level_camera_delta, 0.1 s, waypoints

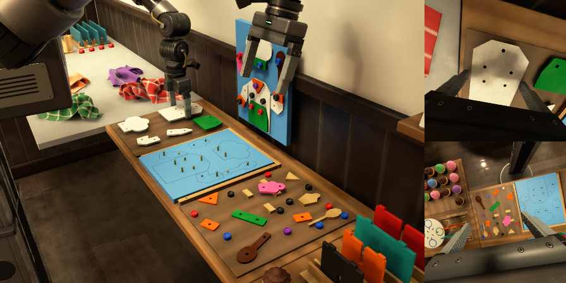R 82 287 770, -30 94 -16, -49 0 87, 110. L -147 579 1315, 0 100 1, 49 0 -87, 110. Base. Camera 607, -3 48 88, 100 6 0

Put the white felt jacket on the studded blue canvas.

R500500500500500500460 L499499500499499501460 B501500500
